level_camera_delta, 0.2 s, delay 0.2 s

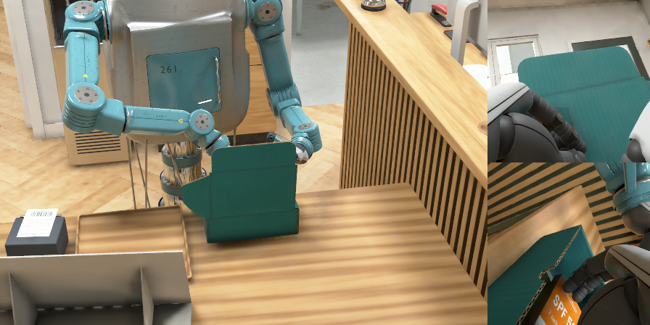R -7 1046 1556, 9 91 -42, 99 -2 15, 62, tips 15 8 124, 21 86 125, 4 85 125. L 55 972 1505, -53 50 -69, -13 75 65, 0, tips 15 -41 123, 21 -51 125, 4 -49 124. Base. Camera 1913, -1 52 85, 100 1 0

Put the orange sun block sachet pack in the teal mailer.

R483467508504502497489t500505500i500495500m500494500 L499501531499509483520t500515501i501485501m500483502
